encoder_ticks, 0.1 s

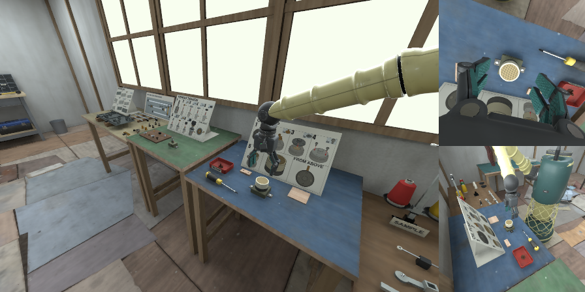R joints 141 26 36 102 -46 -64 78, 733 -152 155, 0 0 -100, 58 81 0, 85. Torso joints 495. Base. Camera 141 4 553, 89 4 -46, 5 -100 0
3654,2347,2459,3208,1523,1320,2941,85,495,0,0,2048

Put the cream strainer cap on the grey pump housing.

3667,2346,2465,3207,1534,1304,2940,85,494,0,0,2048
